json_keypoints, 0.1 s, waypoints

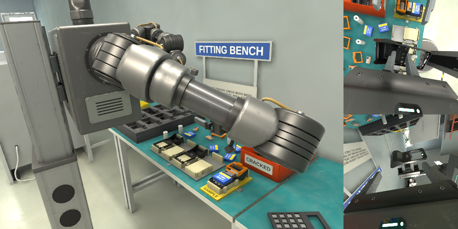R 440 -86 215, 0 100 0, -100 0 0, 110. L 419 24 223, 1 -41 -91, -100 -3 1, 27. Base. Camera -94 -799 553, 43 84 -34, 87 -48 -8
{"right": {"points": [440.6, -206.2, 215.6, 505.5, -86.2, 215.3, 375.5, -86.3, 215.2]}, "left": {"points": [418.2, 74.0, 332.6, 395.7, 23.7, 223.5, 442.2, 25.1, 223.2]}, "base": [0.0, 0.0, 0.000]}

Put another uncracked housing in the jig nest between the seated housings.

{"right": {"points": [440.3, -207.4, 215.4, 505.3, -87.5, 214.9, 375.3, -87.4, 214.6]}, "left": {"points": [392.4, 71.0, 278.9, 374.8, 54.3, 160.0, 411.3, 57.7, 159.7]}, "base": [-0.1, 0.0, -0.001]}
